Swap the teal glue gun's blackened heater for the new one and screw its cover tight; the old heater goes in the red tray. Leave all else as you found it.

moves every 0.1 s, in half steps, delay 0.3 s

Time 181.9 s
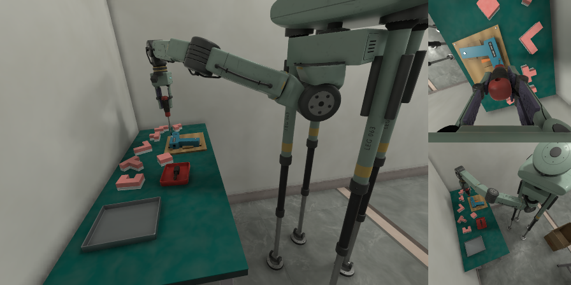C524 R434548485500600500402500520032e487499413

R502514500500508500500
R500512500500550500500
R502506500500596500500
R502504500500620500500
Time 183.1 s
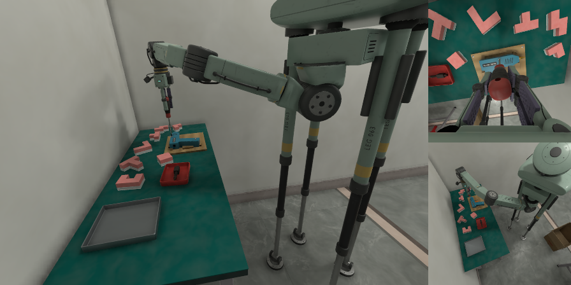C524 R435550485500600500518500598032e484504411

R498504498500628498500
R498504498500626500500
R498504498500626500500
R498504498500626500500
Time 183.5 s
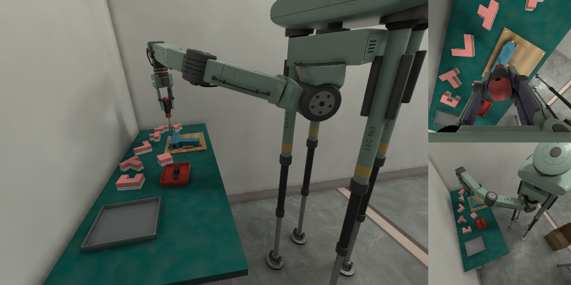C524 R435550485500600500588500547032e484506410

R498504500500626500500
R498504500500624500500
R498504502498624500500
R498504502498628500500
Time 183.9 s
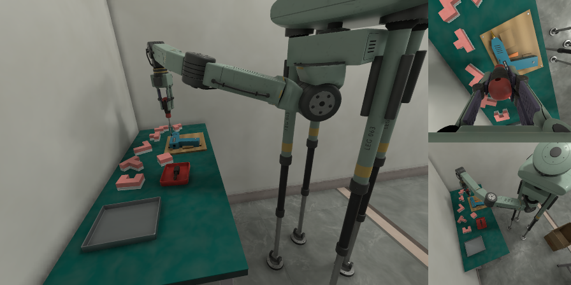C524 R435550484500600501592500460032e483508410

R498504502500626500500
R498504500500626500500
R498502502500620500500
R500496502500578500500
